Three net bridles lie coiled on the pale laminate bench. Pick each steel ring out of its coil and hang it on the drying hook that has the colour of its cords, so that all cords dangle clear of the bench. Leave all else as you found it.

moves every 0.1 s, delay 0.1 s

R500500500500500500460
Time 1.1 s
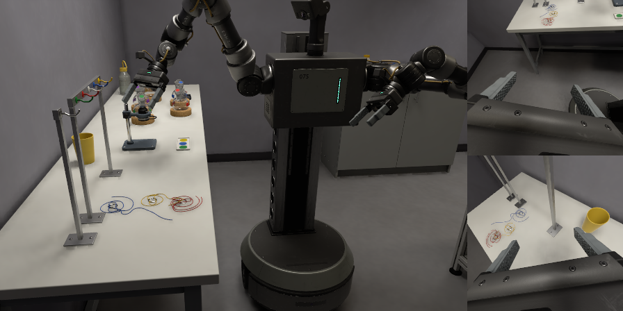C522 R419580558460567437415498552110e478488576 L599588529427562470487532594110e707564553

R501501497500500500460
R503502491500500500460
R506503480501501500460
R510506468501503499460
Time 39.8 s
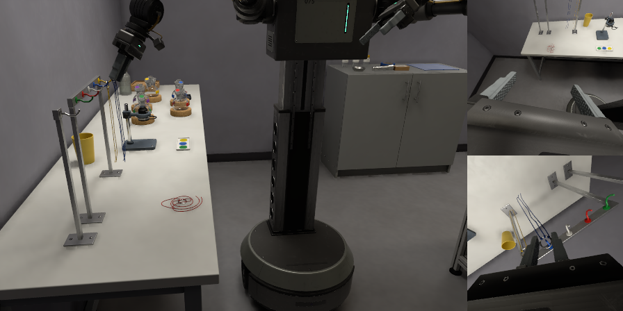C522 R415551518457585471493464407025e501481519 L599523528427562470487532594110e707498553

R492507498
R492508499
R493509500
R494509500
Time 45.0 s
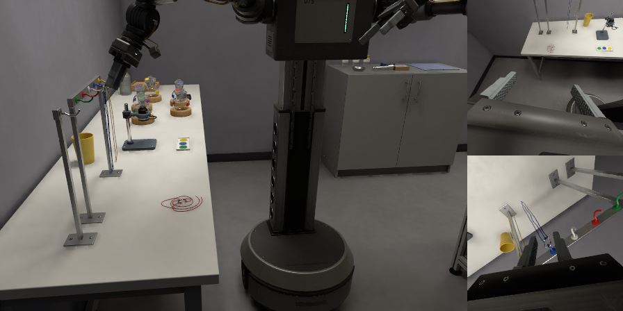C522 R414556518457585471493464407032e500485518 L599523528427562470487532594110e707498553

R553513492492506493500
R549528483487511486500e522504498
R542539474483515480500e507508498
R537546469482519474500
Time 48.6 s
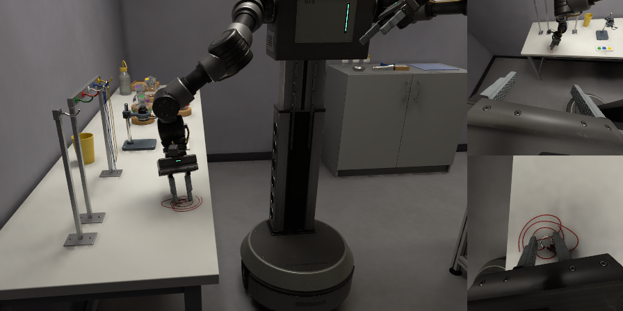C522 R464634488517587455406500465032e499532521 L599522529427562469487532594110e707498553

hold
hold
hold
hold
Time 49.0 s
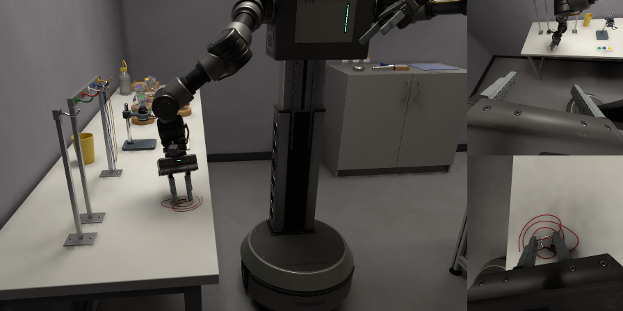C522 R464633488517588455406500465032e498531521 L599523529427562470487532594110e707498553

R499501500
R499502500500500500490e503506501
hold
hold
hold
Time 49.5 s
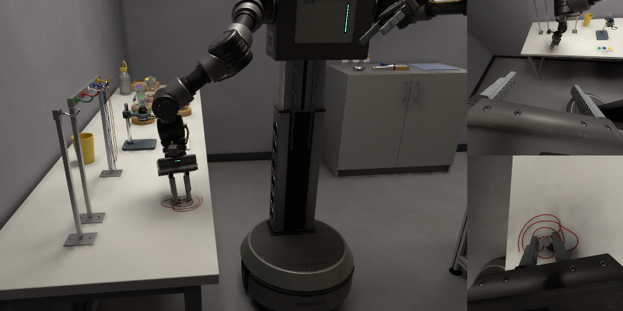C522 R464634488517588455406500465026e499532521 L599523529427562470487532594110e707498553

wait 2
R500496500
R500489500
R500476499
R499464499500501500500
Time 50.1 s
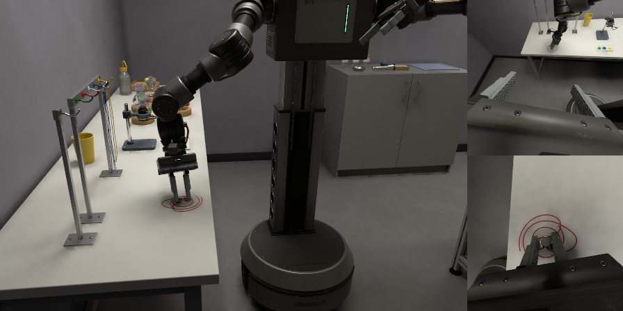C522 R464632488517588455406500465025e499531521 L599523528427562470487532594110e707498553

R498452500499506500500
R497443500498513499500
R496438500497521499500
R495437500496529499500
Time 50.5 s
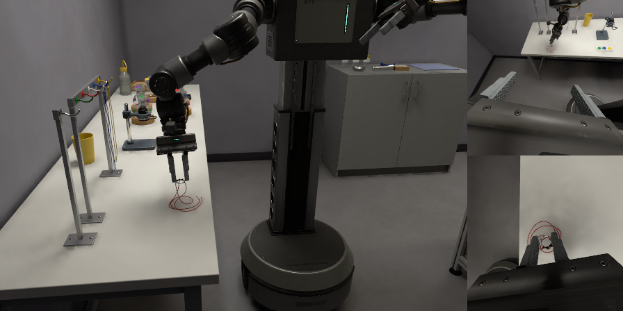C522 R463614488513587452404500473025e504518517 L599523528427562470487532594110e707498553

R495437500496534500500e539445495
R494437500495537501500e550447501
R493436501495539502500e558452506
R491437501495540502500
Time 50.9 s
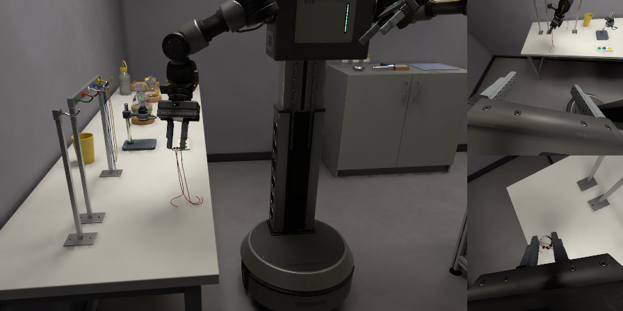C522 R461589488491584446401500516025e518497515 L599523528427562470487532594110e707498553

R487437501496540503500
R482438501496540504500
R473441502496540505500
R464446502496539505500
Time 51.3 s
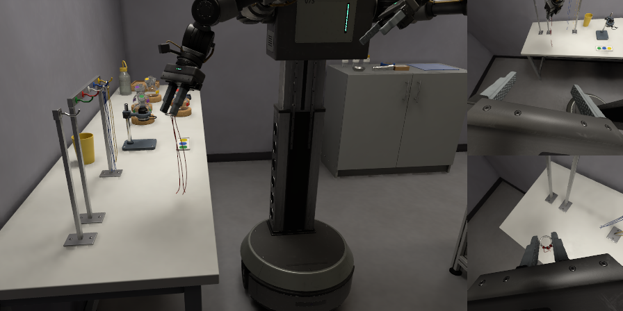C522 R456564488461580454424500565025e540483521 L599523529427562470487532594110e707498553

R452459502497535505500e493489501
R443473501498529505500
R438485501499521504500
R440492499500513502500
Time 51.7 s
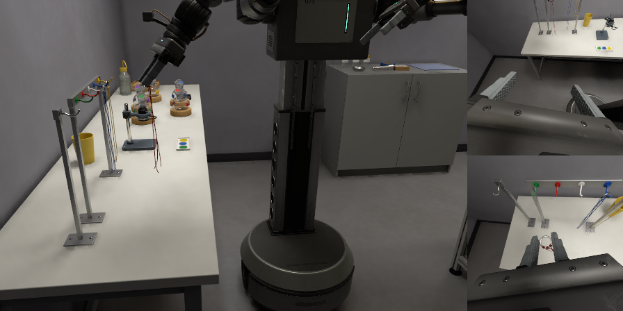C522 R439547489439575475462500593025e540479522 L599523529427562470487532594110e707498553

R450497499500506501500
R462500499
R475501499499500501500
R484500498
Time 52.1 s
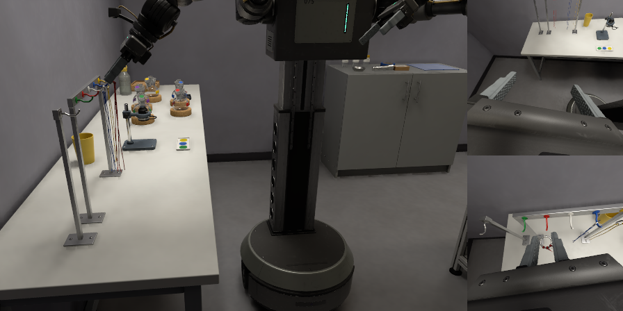C522 R418546489435574483474499597025e523480518 L599523528427562470487532594110e707498553

R493500498
hold
hold
hold
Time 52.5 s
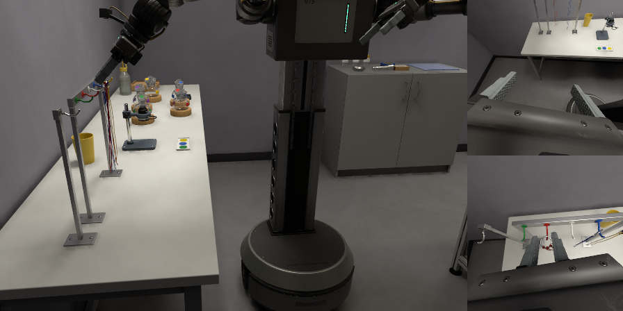C522 R414546488434574483474499597025e518481518 L599523528427562470487532594110e707498553

hold
hold
hold
hold
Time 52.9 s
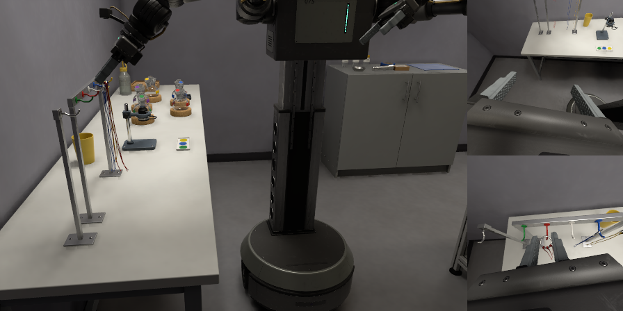C522 R414546488434573483474499597025e519481518 L599523528427562470487532594110e707498553

hold
hold
hold
hold
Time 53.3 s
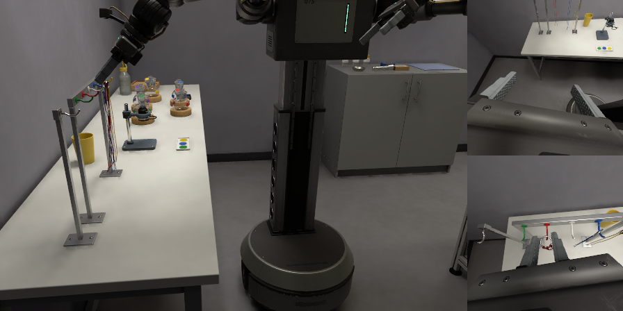C522 R414546488434574483474499597025e519481518 L599523528427562470487532594110e707498553

hold
hold
hold
hold
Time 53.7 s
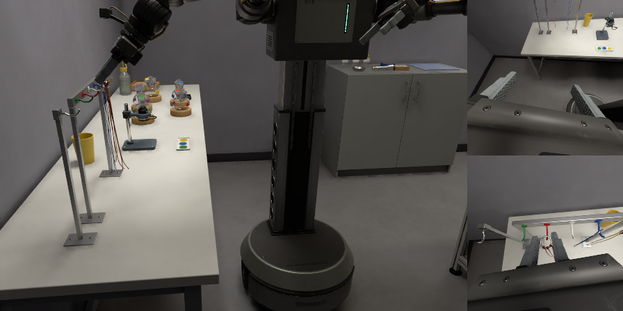C522 R414546488434574483474499597025e519481518 L599523528427562470487532594110e707498553

hold
hold
hold
hold
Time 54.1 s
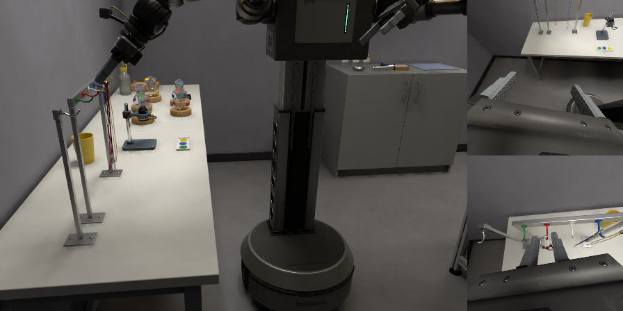C522 R414546488434574483474499597025e519481518 L599523528427562470487532594110e707498553

hold
hold
hold
hold
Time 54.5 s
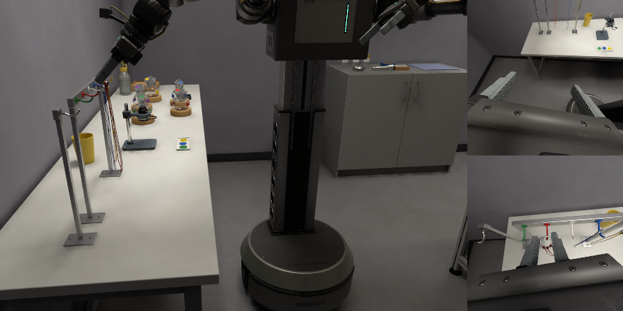C522 R414546488434574483474499597025e519481518 L599523528427562470487532594110e707498553

hold
hold
hold
R499502500
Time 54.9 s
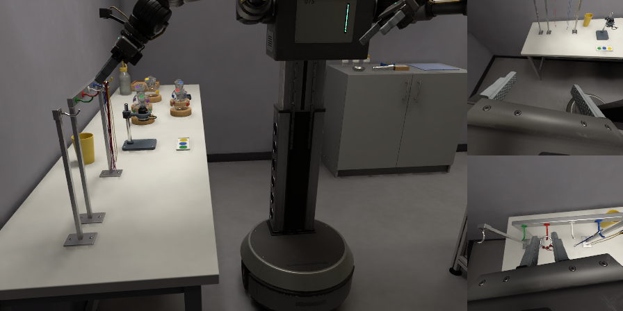C522 R414546488434574483474499597025e519481518 L599523528427562470487532594110e707498553

R498504500
R497506500
R496508499
R495510499
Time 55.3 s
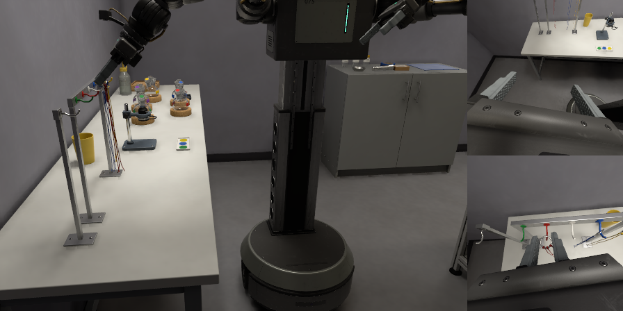C522 R414547488434574483474499597025e518482518 L599523528427562470487532594110e707498553

R494511499
R494511500
R495511500
R496508500
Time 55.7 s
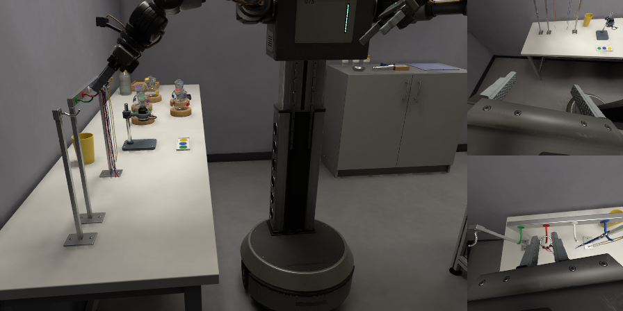C522 R411551488434574483474499597025e515485517 L599523528427562470487532594110e707498553

R498505499
hold
hold
hold
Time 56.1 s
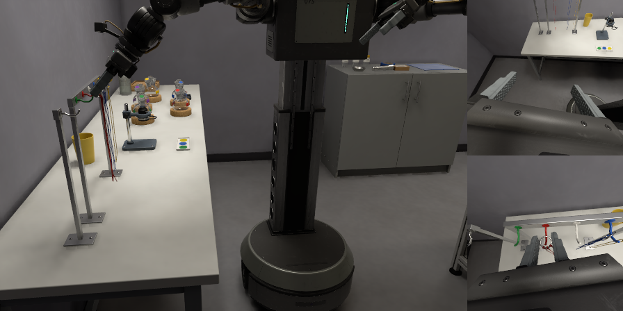C522 R410554487434574483474499597025e514487517 L599523528427562470487532594110e707498553

hold
hold
hold
hold
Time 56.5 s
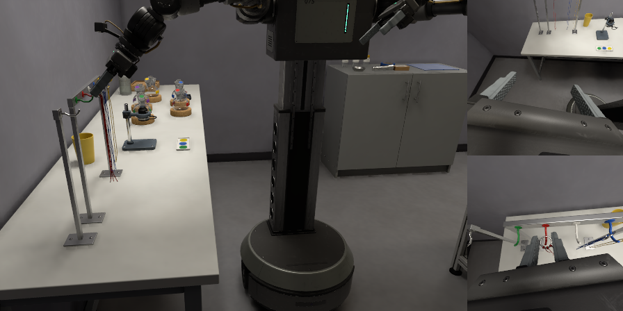C522 R410554488434574483474499597025e514487517 L599523528427562470487532594110e707498553

hold
hold
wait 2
R500500501500500500510
R500500501500500500507
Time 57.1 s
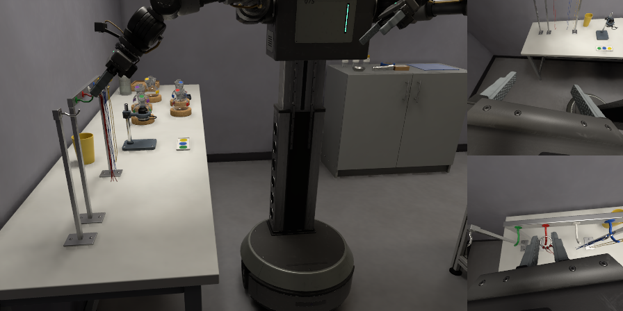C522 R410554488434574483474499597025e514487517 L599523528427562470487532594110e707498553

hold
hold
hold
hold
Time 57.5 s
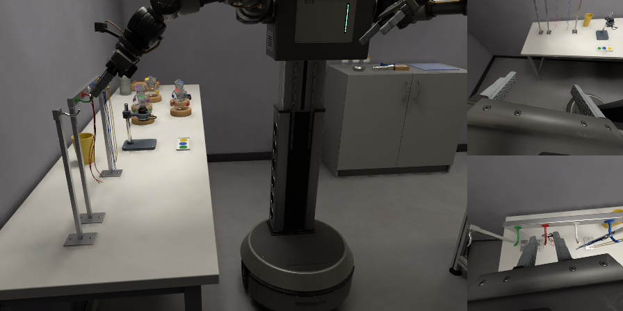C522 R410554488434574483474499597032e514487517 L599523528427562470487532594110e707498553

hold
hold
hold
hold
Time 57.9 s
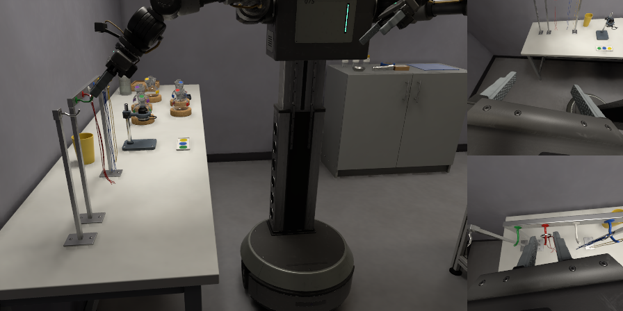C522 R410554488434574483474499597032e514487517 L599523528427562470487532594110e707498553

R505497501
R511495503500500500504
R523493505
R535493507500500500527
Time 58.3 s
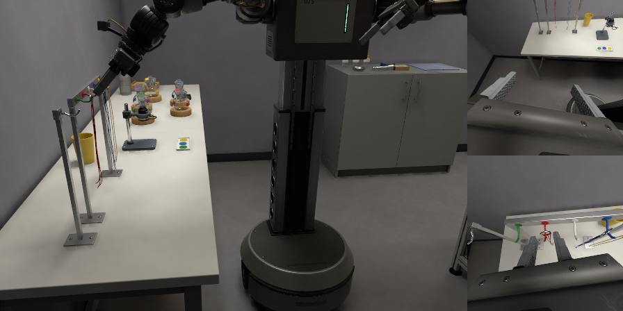C522 R413553488434574483474499597032e516486517 L599523528427562470487532594110e707498553

R548497507e546492506
R554503506500500500521
R552507506
R543507505
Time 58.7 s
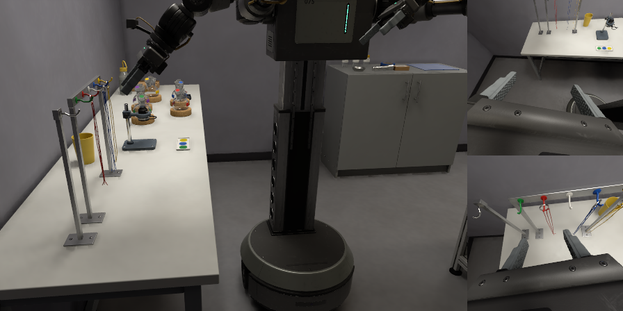C522 R432552491434573482473500596070e533484519 L599523529427562470487531594110e707498553

R530505504
R518503502
R508502501
hold
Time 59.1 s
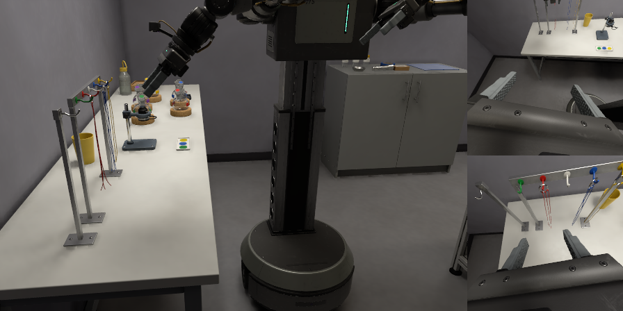C522 R443554492434573482474500596070e546485522 L599523528427562470487532594110e707498553

hold
R500500500
hold
hold
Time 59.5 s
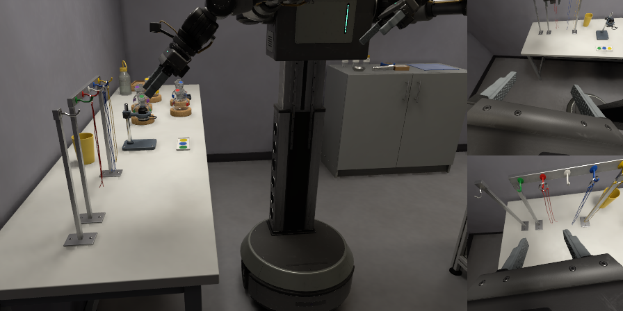C522 R443554492434573483474499597070e546485522 L599523528427562470487532594110e707498553

hold
hold
hold
hold
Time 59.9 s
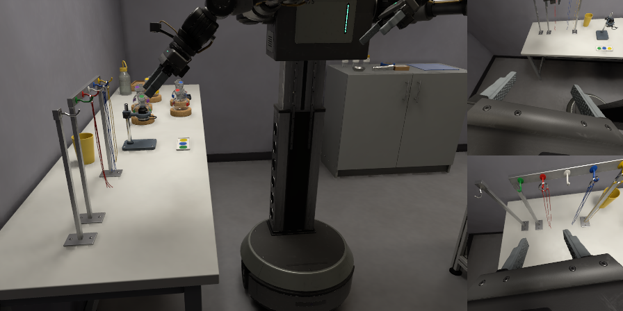C522 R443554492434573483474499596070e547485522 L599523528427562470487532594110e707498553

hold
hold
hold
hold
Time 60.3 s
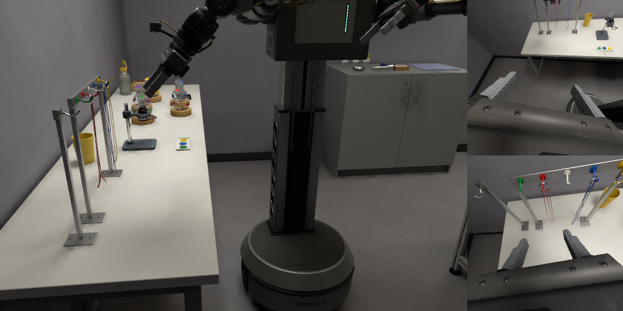C522 R443554492434573483474499596070e547485522 L599523528427562470487532594110e707498553

hold
hold
hold
hold
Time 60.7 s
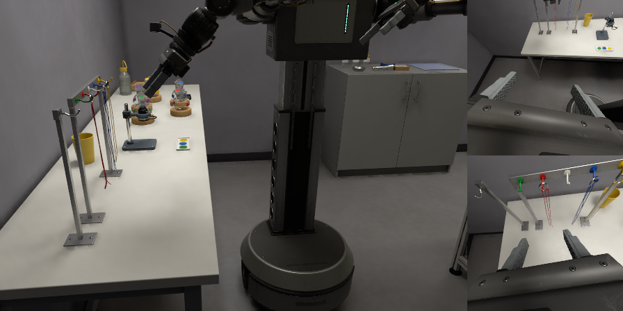C522 R443554492434574483474499596070e546485522 L599523528427562470487532594110e707498553

hold
hold
hold
hold
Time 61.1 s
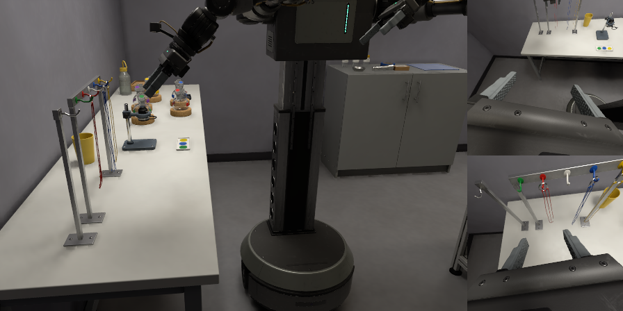C522 R443554492434573483474499596070e546485522 L599523528427562470487532594110e707498553

hold
hold
hold
hold
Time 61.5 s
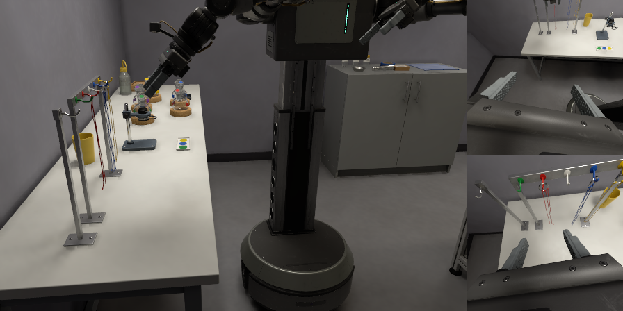C522 R443554492434573483474499596070e546485522 L599523528427562470487532594110e707498553

hold
hold
hold
hold
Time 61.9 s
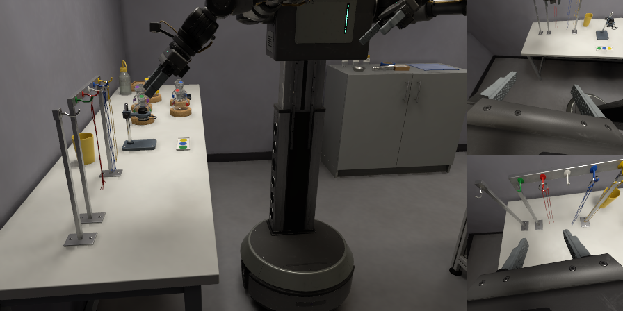C522 R443554492434573483474499596070e546485522 L599523528427562470487532594110e707498553

hold
hold
hold
hold
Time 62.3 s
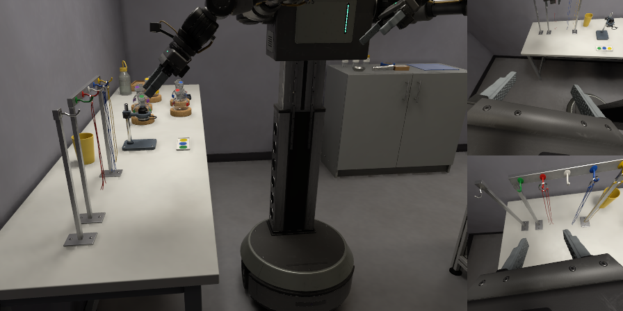C522 R443554492434573483474499596070e546485522 L599523528427562470487532594110e707498553

hold
hold
hold
hold
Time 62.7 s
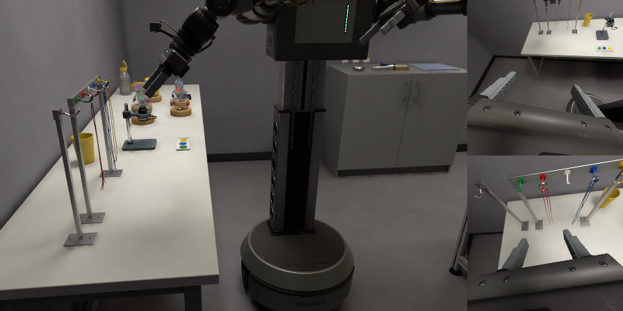C522 R443554492434573483474499596070e546485522 L599523528427562470487532594110e707498553

hold
hold
hold
hold
